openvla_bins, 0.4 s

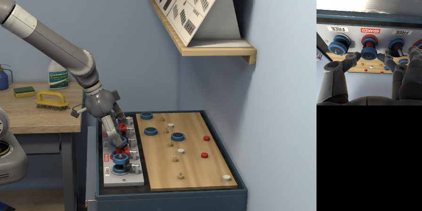R -136 105 1727, 39 85 37, -12 -35 93, 46, tips 0 -36 176, 30 112 167, 0 33 178, -30 112 167. Base. Camera 799, 2 -94 -35

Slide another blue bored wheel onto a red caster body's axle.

128 138 132 128 128 128 51 128 128 128 128 121 132 128 127 128 128 120 133 128 128 128
